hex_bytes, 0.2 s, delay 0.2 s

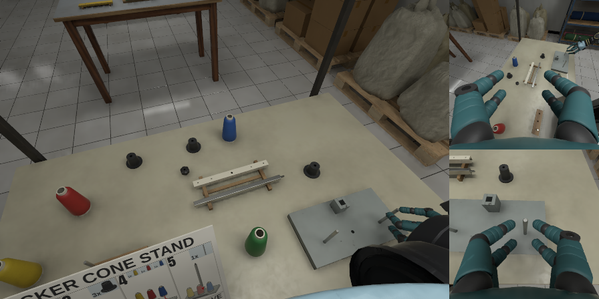R 446 547 212, -24 71 66, 94 0 34, 26, tips 19 -21 131, 19 21 131, -19 21 131, -19 -20 131. L -294 165 196, 67 49 55, 62 3 -78, 62, tips 19 39 131, 19 -39 131, -19 -39 131, -19 39 131. Base. Camera 638, 0 78 63, 100 0 0

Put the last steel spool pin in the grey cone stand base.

9038026DC800800800D0780080D8018007F37FF8007FD8008008018008018047FE80080080071A800800800800800800800800800800800800800800800
